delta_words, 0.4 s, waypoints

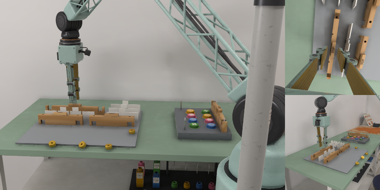R -315 428 1399, 0 100 1, -7 1 -100, 36. Base. Camera 530, 0 29 96, 100 0 0

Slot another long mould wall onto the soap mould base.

R left 1 down 46 away 1 tipaway 0 B500500500
